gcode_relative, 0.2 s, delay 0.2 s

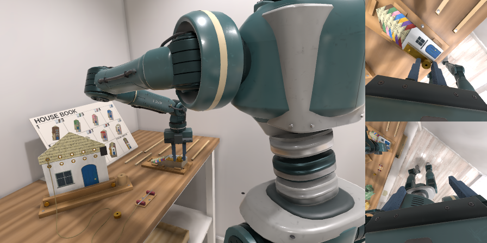R 251 -131 477, 0 0 -100, 0 -100 0, 110. L 421 150 61, 1 1 -100, -33 -94 -1, 28. Base. Camera -331 387 438, 91 -31 -27, -34 -94 -5

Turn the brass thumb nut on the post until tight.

T2 G91 G1 X0.0 Y-0.8 Z-0.3 A-0.4 B-0.2 C22.6 S27.9
